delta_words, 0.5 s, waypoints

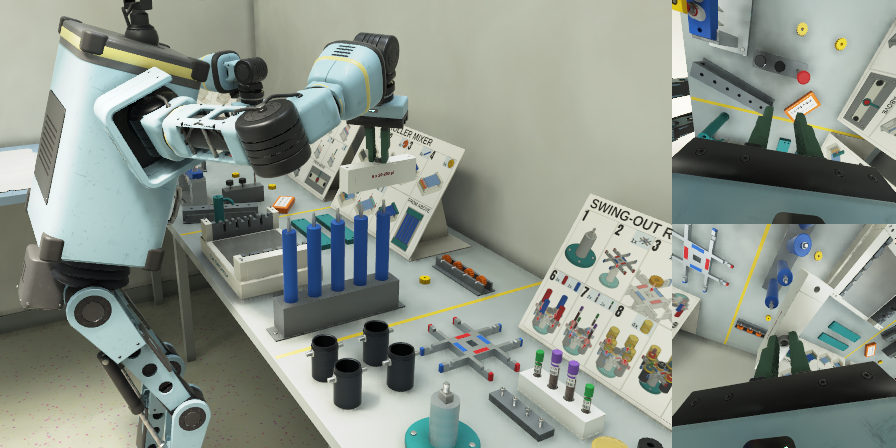R 84 376 1275, 6 98 19, -95 0 32, 15. L -238 515 1867, -2 100 0, 87 1 49, 30. Base. Camera 1508, 0 38 93, 100 0 0

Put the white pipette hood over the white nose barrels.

R left 33 down 37 away 111 tipaway 0 close 15 L up 1 tipright 1 B500500500
